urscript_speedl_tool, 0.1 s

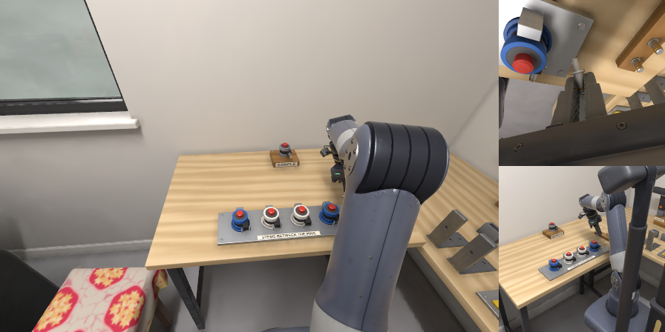R 328 484 464, 29 92 -28, 71 -1 70, 10. Base. Camera 584, 0 62 79, 100 0 0

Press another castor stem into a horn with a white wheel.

speedl(in_tool([-0.004, -0.163, -0.027, 0.18, 0.79, 0.62]), a=5)
rq_move(255)
set_base([0.000, 0.000, 0.00])
